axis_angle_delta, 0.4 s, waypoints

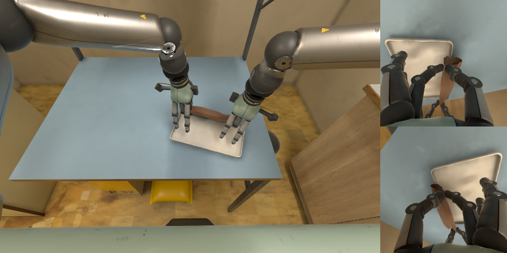R 505 -175 64, 16 7 -98, -87 47 -11, 0, tips 0 -9 144, 23 77 145, 0 7 147, -23 78 145. L 562 1 64, 6 -17 -98, 95 -31 11, 0, tips 0 11 144, 23 -78 145, 0 -6 147, -23 -86 142. Base. Camera 128 -2 574, 57 -1 -82, -1 -100 0

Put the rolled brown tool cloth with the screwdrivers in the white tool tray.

right position: -1.1 0.3 -1.0; rotation: 0.46 0.87 0.19 2.1; thumb: 0.0 2.5 -1.5; index: 0.0 0.1 0.0; middle: 0.0 -3.9 -2.9; ring: 0.0 0.0 -0.1
left position: -1.0 0.4 -1.0; rotation: 0.26 0.96 -0.03 2.0; thumb: 0.0 -2.6 -1.5; index: 0.0 0.0 0.0; middle: 0.0 3.8 -2.8; ring: 0.0 0.0 0.0
base: 0.0 0.0 0.0
